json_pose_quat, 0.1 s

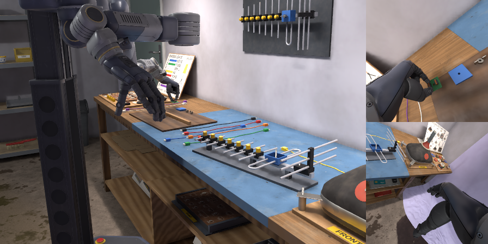R 291 -457 265, 0 0 -100, 94 -34 0, 96, tips 15 -12 123, 21 106 124, 4 106 125, -13 107 122, -28 104 102. L 221 796 63, 4 2 -100, -83 -55 -4, 2, tips 15 -36 124, 15 -61 125, 6 -45 63, -10 -43 56, -22 -41 51. Base. Camera 475 -1286 452, -9 96 -24, 100 9 -4
{"right": {"position": [0.291, -0.457, 0.265], "rotation": [0.001, -0.818, -0.575, 0.001], "gripper": 0.096, "thumb": [0.015, -0.012, 0.123], "index": [0.021, 0.106, 0.124], "middle": [0.004, 0.106, 0.125], "ring": [-0.013, 0.107, 0.122], "little": [-0.028, 0.104, 0.102]}, "left": {"position": [0.221, 0.796, 0.063], "rotation": [0.018, -0.881, 0.473, -0.011], "gripper": 0.002, "thumb": [0.015, -0.036, 0.124], "index": [0.015, -0.061, 0.125], "middle": [0.006, -0.045, 0.063], "ring": [-0.010, -0.043, 0.056], "little": [-0.022, -0.041, 0.051]}, "base": [0.000, 0.000, 0.000]}

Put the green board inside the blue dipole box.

{"right": {"position": [0.289, -0.457, 0.266]}, "left": {"position": [0.220, 0.797, 0.063], "rotation": [0.018, -0.881, 0.473, -0.012], "gripper": 0.001, "thumb": [0.016, -0.044, 0.122], "index": [0.016, -0.053, 0.123], "ring": [-0.010, -0.044, 0.055]}, "base": [0.012, -0.021, 0.000]}
